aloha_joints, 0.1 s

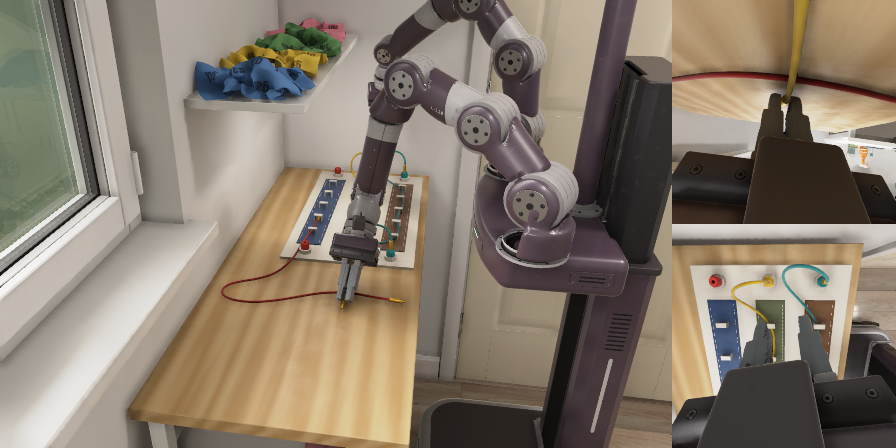R joints 30 6 26 97 -18 42 63, 386 -428 190, 5 -26 -96, -99 -17 0, 30. L joints -27 45 13 109 -62 50 -16, 408 179 22, 12 69 -71, -99 16 0, 8. Torso joints 650. Base. Camera 271 1201 713, 13 -88 -46, -99 -15 0
[-0.474, 0.794, 0.228, 1.898, -1.076, 0.868, -0.271, 0.08, 0.519, 0.098, 0.451, 1.695, -0.308, 0.742, 1.097, 0.32, 0.650, 0.000, 0.000, 0.000]

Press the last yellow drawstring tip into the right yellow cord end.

[-0.503, 0.731, 0.184, 1.913, -0.967, 0.877, -0.375, 0.00, 0.520, 0.098, 0.452, 1.696, -0.308, 0.740, 1.097, 0.32, 0.650, 0.000, 0.000, 0.000]
